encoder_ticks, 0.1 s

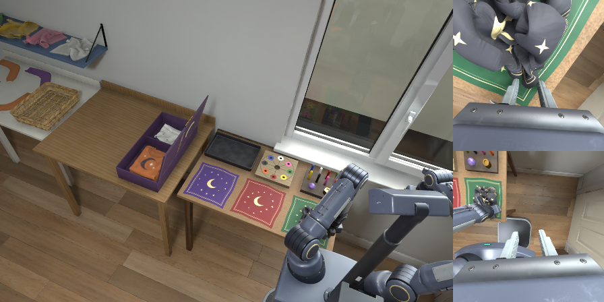R joints -65 -1 -36 101 -22 83 21, 359 -165 452, 14 0 -99, 17 -99 2, 39. L joints -31 68 -17 112 -18 9 64, 366 60 2, 0 0 -100, 38 -93 0, 37. Torso joints 570. Base. Camera -656 328 1564, 64 21 -74, 38 -92 7
1309,2035,1636,3202,1795,2987,2286,39,1694,2825,1856,3328,1844,2146,2775,37,570,0,0,2048

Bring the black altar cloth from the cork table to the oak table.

1309,2035,1636,3202,1795,2987,2287,39,1695,2836,1855,3324,1845,2138,2775,37,570,0,0,2048
